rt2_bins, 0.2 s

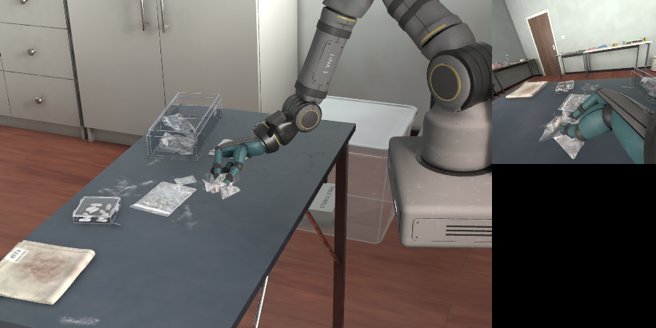R 501 -14 53, 29 77 -57, 94 -35 0, 0, tips 13 28 105, 15 43 105, 5 37 56. Base. Camera 312 1308 754, 9 -89 -45, -100 -9 -3

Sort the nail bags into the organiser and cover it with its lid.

0 131 118 156 126 132 120 255 128 128 128 128 128 128 128 128 127 128 128 128
